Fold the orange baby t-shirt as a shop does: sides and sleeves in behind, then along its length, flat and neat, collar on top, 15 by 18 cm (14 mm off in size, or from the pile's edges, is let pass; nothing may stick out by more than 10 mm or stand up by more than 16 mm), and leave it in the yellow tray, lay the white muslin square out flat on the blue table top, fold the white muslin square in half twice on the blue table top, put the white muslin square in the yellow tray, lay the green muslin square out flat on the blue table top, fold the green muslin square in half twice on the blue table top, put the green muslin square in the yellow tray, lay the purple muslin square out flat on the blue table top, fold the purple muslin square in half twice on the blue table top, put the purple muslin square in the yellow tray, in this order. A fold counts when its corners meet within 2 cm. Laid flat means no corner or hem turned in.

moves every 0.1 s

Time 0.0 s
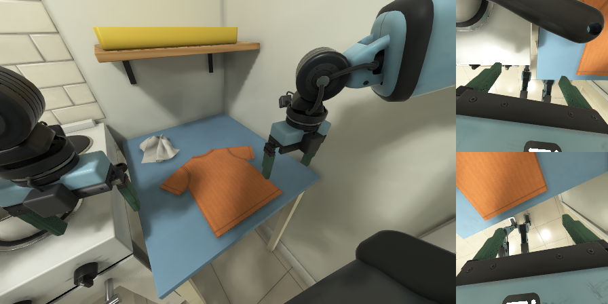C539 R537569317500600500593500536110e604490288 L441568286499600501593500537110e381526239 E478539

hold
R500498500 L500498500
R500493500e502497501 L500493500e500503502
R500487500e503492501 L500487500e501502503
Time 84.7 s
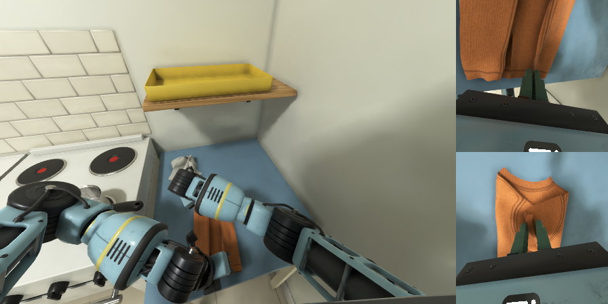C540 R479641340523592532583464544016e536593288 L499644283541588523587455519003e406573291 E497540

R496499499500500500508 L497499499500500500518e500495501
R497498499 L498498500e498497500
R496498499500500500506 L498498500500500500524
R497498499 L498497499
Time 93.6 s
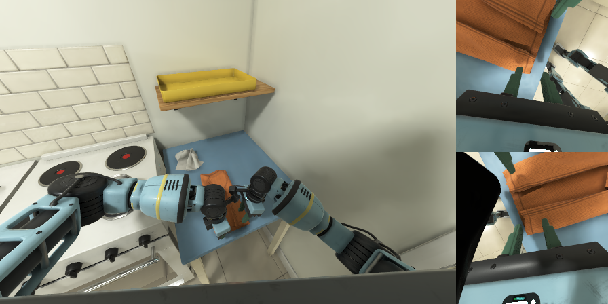C540 R515650327472596492475501597037e586611280 L493651314506600503542500409036e416576300 E497540

R509509490501488502500 L502508505500511501500
R505505494500492501500 L502505503500507500500
R502502498 L501502501500503500500
Le501497502
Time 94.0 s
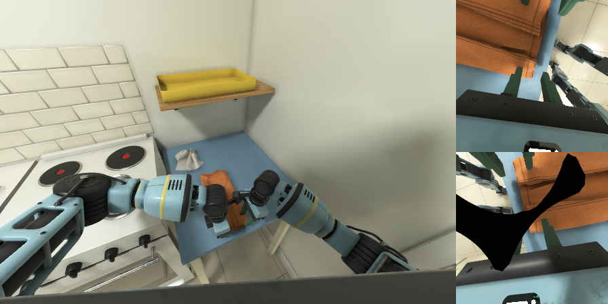C540 R517652325472595490466500594037e589611278 L493653315505600502534500406036e418577300 E497540

hold
L500500500
hold
hold
R500502500502500500500 L499503501501500500500
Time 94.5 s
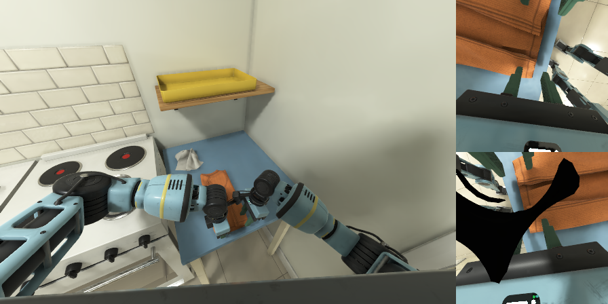C540 R517652325472595490466500594037e589611278 L493653315505600502534500406036e418576301 E497540

R500505500503500499500 L499505501502500501500
R500508499503500499500 L499507500503500501500
R500508500504500500500 L500507500503500501500
R500508500504500500500 L500507500503500501500
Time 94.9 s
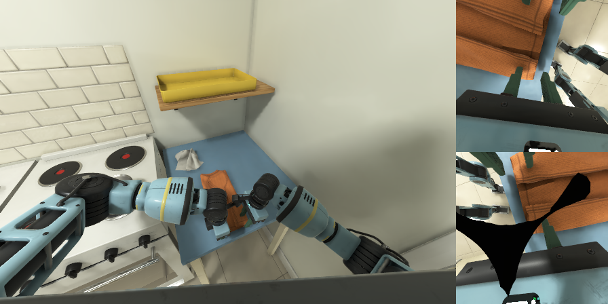C540 R517655325473596494466496594037e589612277 L493655315504600505534504406036e419577300 E497540

R500506500503500499500 L500506500503500501500
R500504500502500499500 L500504500
hold
hold
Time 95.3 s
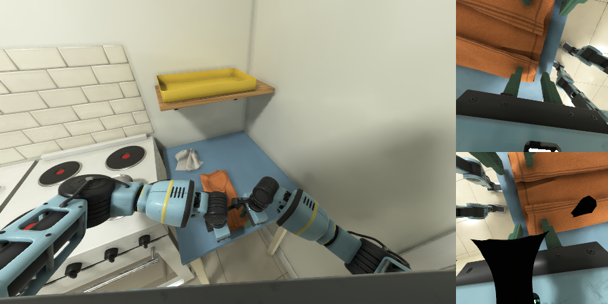C540 R517657325473596498466493594037e590613276 L493658316503600508534507406036e419578300 E497540

L500500500
hold
R500501500 L500502500
R500503500 L500504500
R500506500 L500505500
R500506500 L500505500
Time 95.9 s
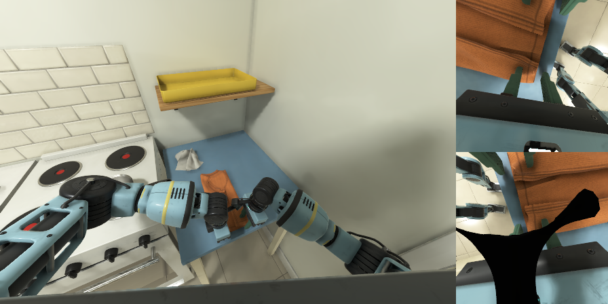C540 R517658325473596498466493594037e590613275 L493659316503600508534507406036e420579300 E497540

R500505500 L500505500
R500504500 L500504500
R500503500 L500503500
hold
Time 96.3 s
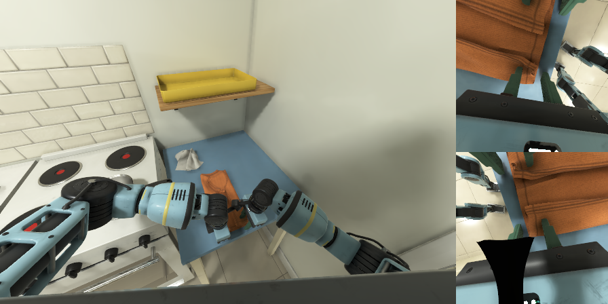C540 R517660325473596498466493594037e589613275 L493660316503600509534507406036e420579300 E497540

hold
R500500500
R500500500500500500494 L499502500500500500495
R500500501 L499502501
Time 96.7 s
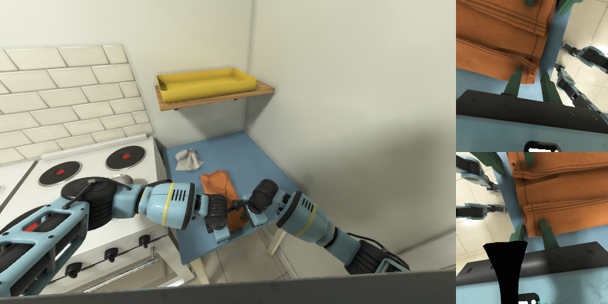C540 R517660325473596498466493594031e589613275 L493660316503600509534508406031e420579300 E497540

R500500502500500500496 L499502502500500500491
R499500503 L499502502
R499500503500500500494 L499502502499500501495
R499500503 L499502502
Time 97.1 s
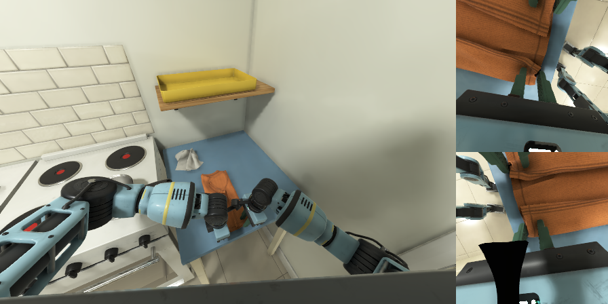C540 R517660326473596498466493594021e589613276 L493660317503600509534508406022e420579300 E497540

R499500502500500500496 L499502502499500500495
R499500502 L498502503
R499500503500500500495 L498502502500500500495
R499500503 L498502502
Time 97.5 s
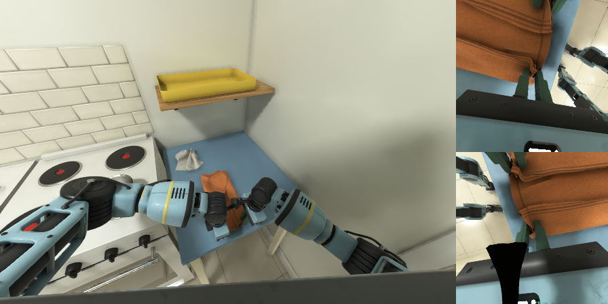C540 R516660327473596498466493594013e588613276 L492660318503600509534508406013e420579300 E497540

R499500503500500500497 L498502502499500500497
R499500503 L498502503
R499501503500500500497 L498503503500500501496
R499501503
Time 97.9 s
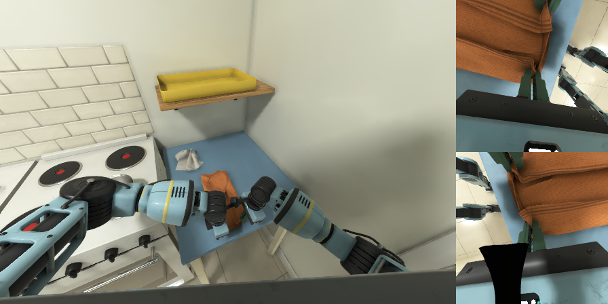C540 R516660328473596498466493594005e588613277 L492660319503600509533507406005e420579300 E497540

L498503502
R500501503 L498503503
R499501503 L498502504
L498502503500500500490
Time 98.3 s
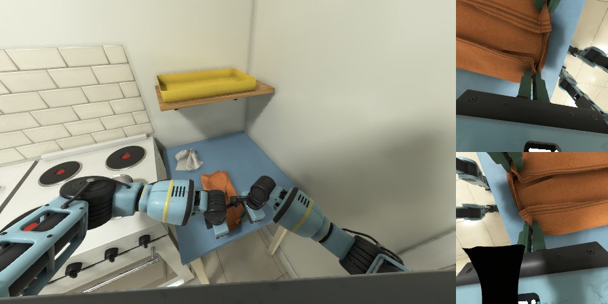C540 R516660329473596498466493594005e587612278 L492660319503600509534507406005e420579300 E497540

R500500501
hold
R500501501
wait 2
R502497497 L500499497
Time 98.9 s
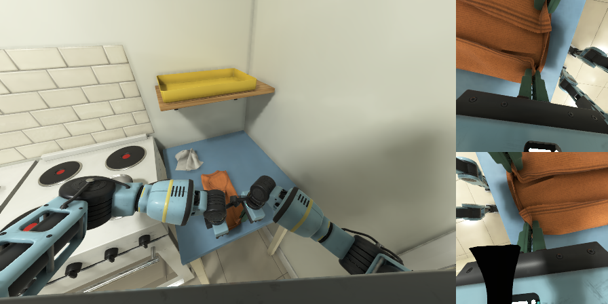C540 R516660329473596498466493594005e587612278 L492660320503600509533508406004e419579300 E497540

R503493494 L502494494
R505489491 L505490491
R506488489 L507487488
R507489486 L509488485e505494503
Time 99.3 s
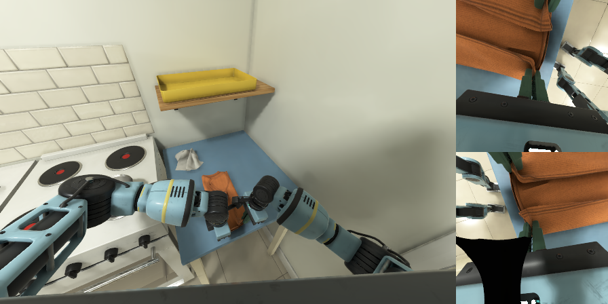C540 R517656326473596498466493594004e590612276 L493657316503600509533508406004e420578300 E497540

R509492484 L510491482e507495503
R511493481 L512493480
R512493480500499501500 L512493479500499501500
R512494478 L513493477500498501500
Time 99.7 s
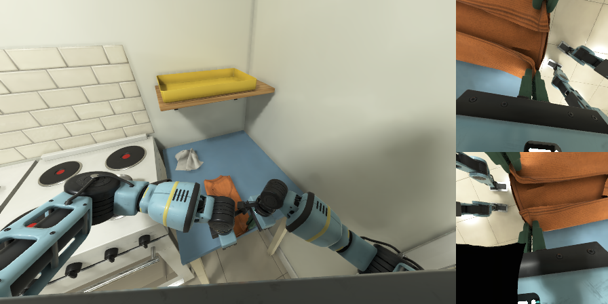C540 R522652317473596498466492594004e597612271 L498653308502600509534508406004e423577301 E497540

R513494476501498501500 L515494475501498500500
R514495475501498501500 L515495474501498500500
R514496476501498501500 L514496474501498501500
R514497477501498501500 L514496475502498501500
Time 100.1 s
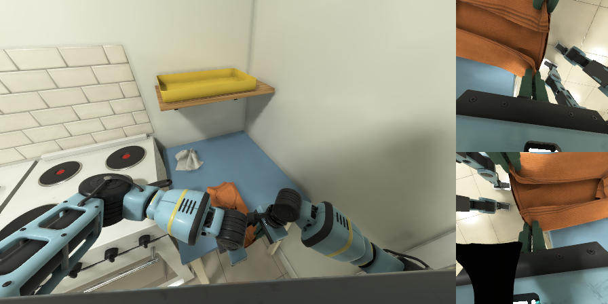C540 R527650308472596499464490593004e606611264 L504650298502599511536509407004e430579301 E497540

R514498477502498501500 L514497477502498501500
R513499478502498501500e518496480 L513498478502498501500
R511499480501498501500e515496482 L512499479
R510499484501498501500 L510499483501499500500
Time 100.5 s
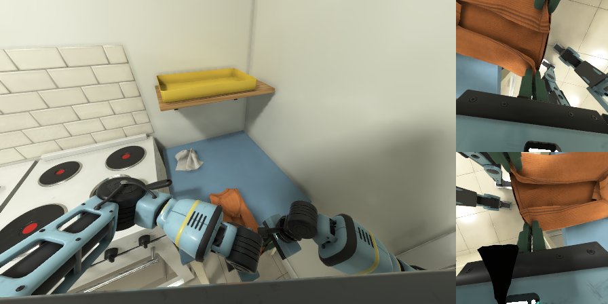C540 R533649298470595501461487591004e614609256 L510649287500599514539513409004e437582301 E497540

R508500487 L507499488501498500500
R504501492 L504501492
hold
L500500500
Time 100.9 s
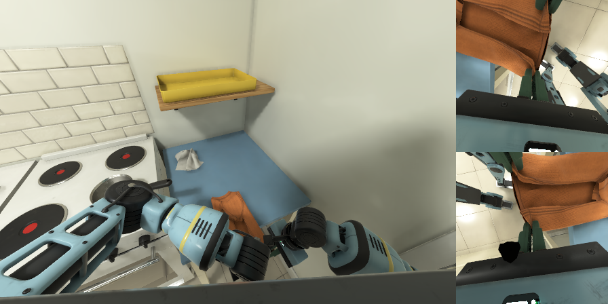C540 R535649294469595501460486591004e617607253 L512649284499599515540514409004e440583300 E497540

hold
hold
R500495502 L500496502
R499491504 L499491504501500500500e499492504
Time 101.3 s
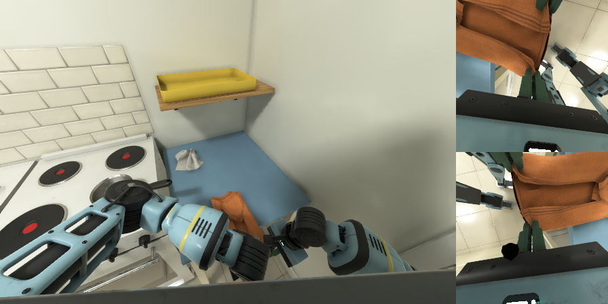C540 R535649294469595501460486591004e617607253 L512649284500599515540514409004e440583300 E497540

R498488506501500499500 L498488505501500499500e497489505
R497487507 L498487506
R497485508500500499500 L497485509500500499500
R497484509500500499500 L496484510500500499500
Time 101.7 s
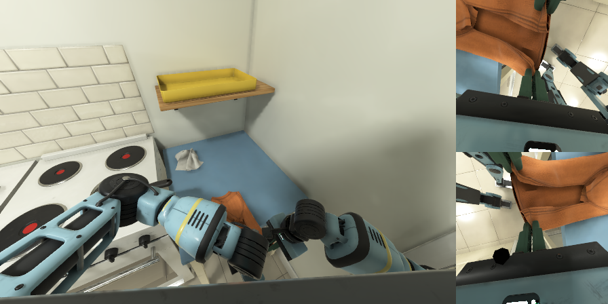C540 R534643297471596502460486591004e615607258 L511643287501599516540514410004e438578302 E497540

R496483511501500499500 L496484512501500499500
R495483513 L496484513501500499500
R495483515500500499500 L494483515
R494483516499500499500 L494483516
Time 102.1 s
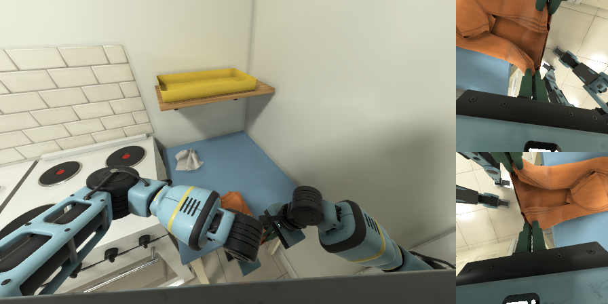C540 R532635303472596503460486591004e612606265 L509636292502599517540514410004e434574304 E497540

R493483518498500499500 L493483518498500499500
R492483520498500499500 L493484521497500499500
R491485522497500499500e486492526 L492485523497500499500
R491488522497500499500e489486528 L491488523497500499500
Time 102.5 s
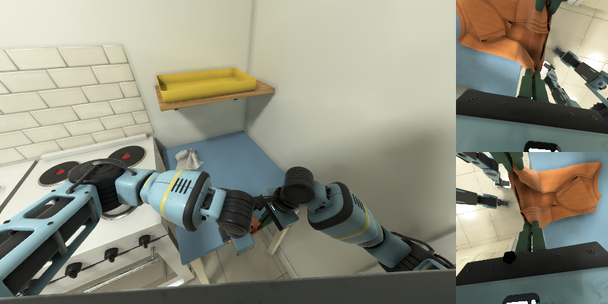C540 R529628311473596500460489591004e606604275 L506629301503599513540511409004e428569305 E497540

R491492523497500499500e491483527 L491492523497500498500
R491495523497500498500e491483525 L491496523497500498500
R491498522497500499500e488488520 L491499522497500499500
R491500521497500499500 L491501521497500499500
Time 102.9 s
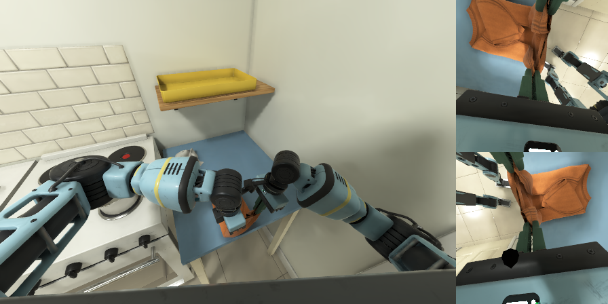C540 R525626321475597495460495591004e601598285 L502626310506599508540505409004e422567304 E497540

R492501521497500499500 L491501521497500499500
R492501520497500499500 L491501520497500499500
R492502519497500499500 L492502519497500499500
R493502517497500499500 L493502517497499499500
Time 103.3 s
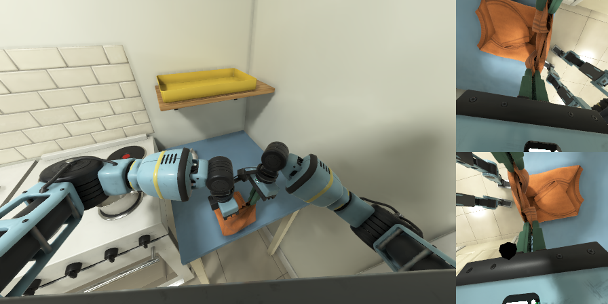C540 R522627329477597490459500591004e594596291 L498627319507600504540501408004e419567304 E497540

R494502515497500499500 L493502516497499499500
R494502514498500500500 L494502514497500499500
R495503512498500500500 L495503512498500499500
R495502510498500500500 L496503509498500500500
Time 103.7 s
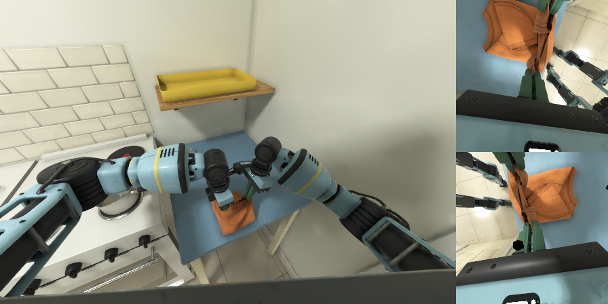C540 R519628335478596486459504591004e588594295 L496628325509600500540496409004e418567303 E497540

R497501506 L497501505
L499500502
hold
hold
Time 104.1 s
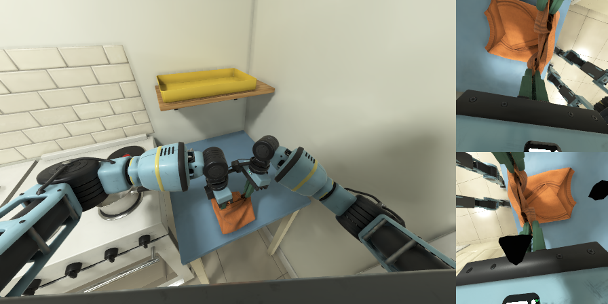C540 R518628337478596485459505591004e587594296 L495628327508600499540495409004e418567303 E497540

hold
hold
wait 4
Le500490502
Le501478505
